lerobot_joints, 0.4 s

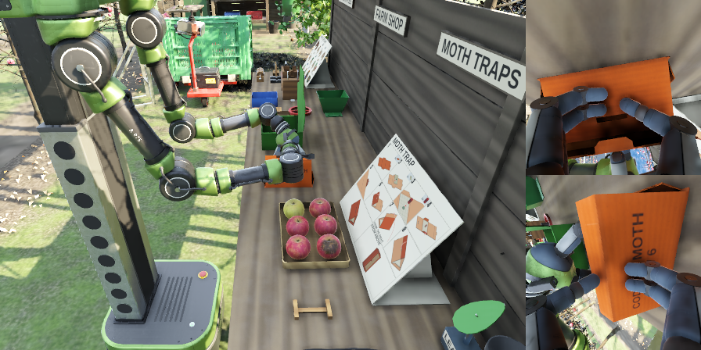R joints -14 17 76 85 -77 94, 560 107 80, 0 72 -69, 0 -69 -72, 31, tips 0 -25 128, 12 22 130, -12 22 130. L joints 9 4 97 48 -62 164, 566 138 40, 6 -60 -80, 97 -16 19, 15, tips 0 16 130, 12 -16 131, -12 -16 130. Torso joints 626. Base. Camera 509 -1011 732, -4 85 -53, 100 2 -3
{"right_j1.pos": -13.8, "right_j2.pos": 17.4, "right_j3.pos": 76.1, "right_j4.pos": 85.3, "right_j5.pos": -76.5, "right_j6.pos": 94.3, "right_grip.pos": 24, "right_thumb_x.pos": 0.0, "right_thumb_y.pos": -25.5, "right_thumb_z.pos": 127.7, "right_index_x.pos": 11.5, "right_index_y.pos": 22.2, "right_index_z.pos": 129.5, "right_middle_x.pos": -11.5, "right_middle_y.pos": 22.1, "right_middle_z.pos": 129.5, "left_j1.pos": 8.8, "left_j2.pos": 3.9, "left_j3.pos": 97.1, "left_j4.pos": 48.4, "left_j5.pos": -61.8, "left_j6.pos": 163.8, "left_grip.pos": 12, "left_thumb_x.pos": 0.0, "left_thumb_y.pos": 16.5, "left_thumb_z.pos": 129.7, "left_index_x.pos": 11.5, "left_index_y.pos": -15.8, "left_index_z.pos": 130.6, "left_middle_x.pos": -11.5, "left_middle_y.pos": -15.5, "left_middle_z.pos": 130.4, "t1.pos": 626.2, "forward.pos": 0.0, "left.pos": 0.0, "turn_left.pos": 0.0}

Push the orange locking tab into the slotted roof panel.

{"right_j1.pos": -19.0, "right_j2.pos": 19.8, "right_j3.pos": 80.8, "right_j4.pos": 65.0, "right_j5.pos": -76.8, "right_j6.pos": 107.2, "right_grip.pos": 24, "right_thumb_x.pos": 0.0, "right_thumb_y.pos": -25.7, "right_thumb_z.pos": 127.9, "right_index_x.pos": 11.5, "right_index_y.pos": 22.3, "right_index_z.pos": 129.8, "right_middle_x.pos": -11.5, "right_middle_y.pos": 21.7, "right_middle_z.pos": 130.0, "left_j1.pos": 8.7, "left_j2.pos": 3.9, "left_j3.pos": 97.0, "left_j4.pos": 48.3, "left_j5.pos": -61.7, "left_j6.pos": 163.8, "left_grip.pos": 12, "left_thumb_x.pos": 0.0, "left_thumb_y.pos": 16.5, "left_thumb_z.pos": 129.8, "left_index_x.pos": 11.5, "left_index_y.pos": -16.3, "left_index_z.pos": 130.3, "left_middle_x.pos": -11.5, "left_middle_y.pos": -17.1, "left_middle_z.pos": 131.8, "t1.pos": 626.0, "forward.pos": 0.0, "left.pos": 0.1, "turn_left.pos": 0.0}
